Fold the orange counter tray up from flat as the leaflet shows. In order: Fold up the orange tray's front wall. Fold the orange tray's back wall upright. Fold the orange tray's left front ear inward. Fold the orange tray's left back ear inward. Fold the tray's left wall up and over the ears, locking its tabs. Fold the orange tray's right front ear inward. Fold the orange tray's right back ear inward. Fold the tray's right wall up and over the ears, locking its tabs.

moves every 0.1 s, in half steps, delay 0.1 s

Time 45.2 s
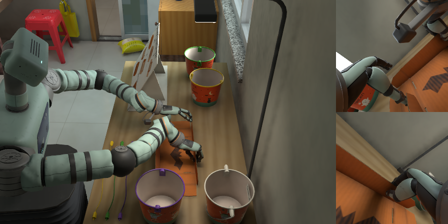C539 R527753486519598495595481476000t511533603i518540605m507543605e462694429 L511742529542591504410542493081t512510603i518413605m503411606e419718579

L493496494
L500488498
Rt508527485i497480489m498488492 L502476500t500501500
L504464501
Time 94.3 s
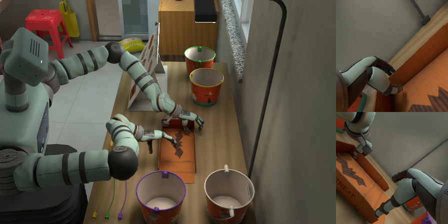C539 R494734485537593502593463506081t512489603i518589604m503589605e466677412 L528751529528596501404528498035t513485604i518437606m503437605e442676566

hold
Lt500495500i500506500m500505500
hold
Li500507500m500505500
Lt500496500i500507500m500505500
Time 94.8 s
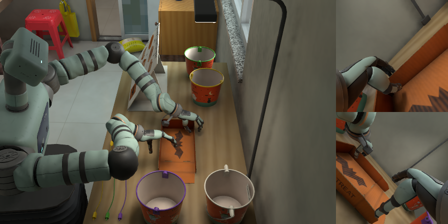C539 R494734485537593502593463506081t512489603i518589604m503589605e466677412 L528751529528596501404528498027t513481604i518442606m503441605e442676566

Li500507500m500505500
Lt500496500i500507499m500505500
Lt500496500i500507499m500505500
Lt500496500i500506500m500505500
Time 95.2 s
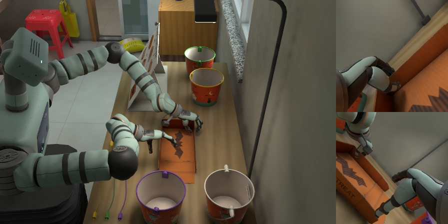C539 R494734485537593502593463506081t512489603i518589604m503589605e466677412 L528751529527596501404528498016t513477604i518450605m503446605e442676566

Lt500496500m500505500
Lt500496500i500505500m500505500
Lt500496500m500505500
Lt500495500m500505500
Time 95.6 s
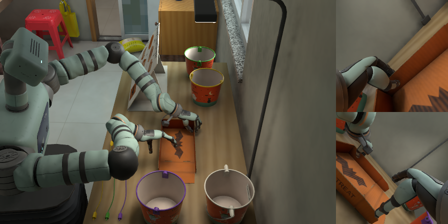C539 R494734485537593502593463506081t512489603i518589604m503589605e466677412 L528751529527596501404527498006t513473604i518456606m503452605e442676566

Lt500495500m500505500
Lt500495500
Lt501489496i499509497m500503498
Lt502478490i498517492m501507495
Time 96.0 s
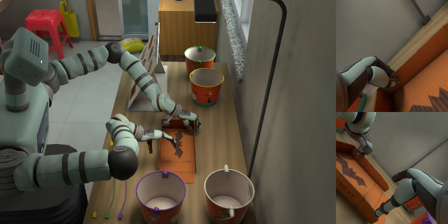C539 R494734485537593502593463506081t512489603i518589604m503589605e466677412 L528751529527596501404527498000t513469605i518457606m503457606e442676566

Lt504470483i498523487m501510493
hold
Lt504470483i497522487m500510494
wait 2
R499520489501500494500 L496502499
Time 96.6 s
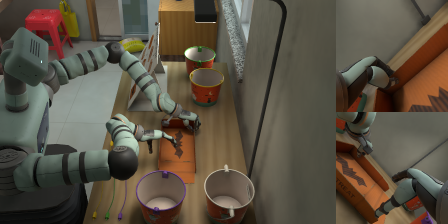C539 R494734485537593502593463506081t512489603i518589604m503589605e466677412 L528751529527596501404527498000t513467604i518459605m505458604e442676566

R499542481500502490500 L496506499
R500556485500502492500 L499508498
R502558492e500538506 L499514498
R516542492 L498518500
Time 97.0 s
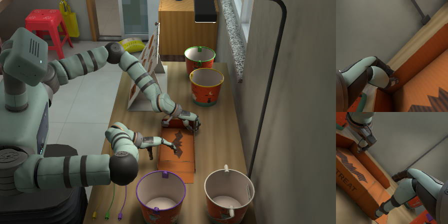C539 R494742482542591502590458505081t512489603i518589604m503589605e466684412 L528751529528596501404528498000t513467604i518459605m505458604e442677566

R536520486 L498520500
R548504489
R550498498 L500520500
R550496513e500492510
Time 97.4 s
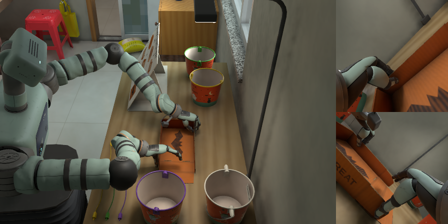C539 R500748480542591502590458505081t512489603i518589604m503589605e466687411 L527752529528596501404528498000t513466603i518459605m505457604e442678566

R548494524e499494522
R537492534e497498530
R527490542e495502538
R511486548t501501500e494500540
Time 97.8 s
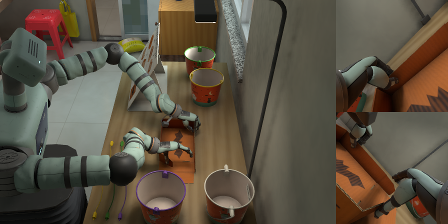C539 R510748485542591502590458505081t512489603i518589604m503589605e466686415 L527752529528596500404528498000t513466603i518459605m505457604e442678566

R496484549e494500540 L498520500
R485484544e493500535
R478486538e492500531
R476492529e492500523
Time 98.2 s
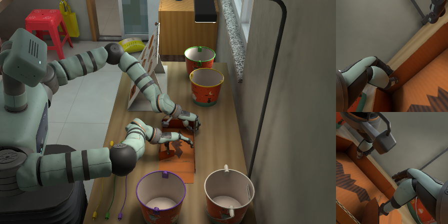C539 R510745495542591502590458505081t513490603i518589604m503589605e465686424 L527752529528596500404528498000t513466603i518459605m505457604e442678566

R478496521
R484496513
R492496506
R500490500
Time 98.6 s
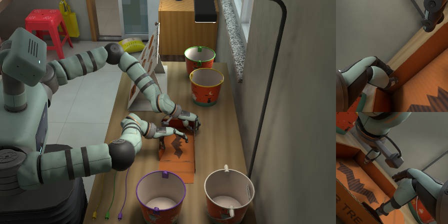C539 R505744500542591502590457505081t513490603i518589604m503589605e463686428 L527752529528596500404528498000t513466603i518459605m505457604e442678566

R508478494t500499499
R516462485500498502500t500499500
R521456481500498506500
R523470473498496518500
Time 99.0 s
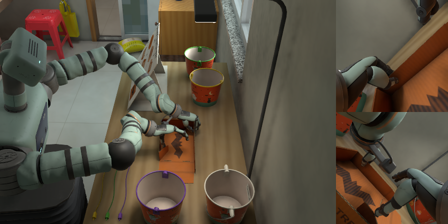C539 R507739499542591503591458506081t513490603i518589604m503589605e464683426 L527752529528596500404528498000t513466603i518459605m505457604e442678566

R525490465495494528500
R526498461496492532500e507480456
R527502457496490534500
R527504457495490536500
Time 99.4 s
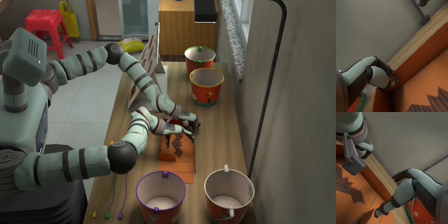C539 R511736492525597502596475511081t513489603i518589604m503589605e466678418 L527752529528596500404528498000t513466603i518459605m505457604e442678566

R529504460495490536500
R526506461496490534500
R526506461494492532500
R523504467495492528500
